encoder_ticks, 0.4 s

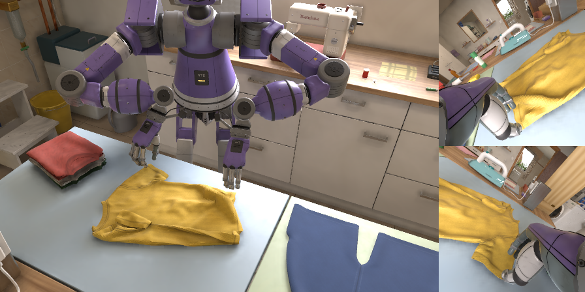R joints 80 45 -99 140 -159 113 -55, 343 -156 48, 5 -3 -100, 83 -55 6, 31, tips 15 24 124, 21 70 126, 4 70 126, -13 71 122. L joints 92 53 -100 128 26 -67 81, 441 120 60, 6 -1 -100, -98 17 -6, 30, tips 15 -24 124, 21 -70 125, 4 -70 125, -13 -70 122. Torso joints 479. Base. Camera 1294 127 850, -79 -4 -61, -5 100 0
2961,2560,920,3645,244,3337,1423,31,15,24,124,21,70,126,4,70,126,-13,71,122,3096,2647,911,3501,2338,1282,2975,30,15,-24,124,21,-70,125,4,-70,125,-13,-70,122,479,0,0,2048

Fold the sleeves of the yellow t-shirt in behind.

2978,2546,859,3613,233,3306,1464,32,15,23,124,21,70,126,4,70,126,-13,71,122,3059,2628,897,3453,2292,1316,2986,31,15,-24,124,21,-70,125,4,-69,125,-13,-71,122,480,0,0,2048
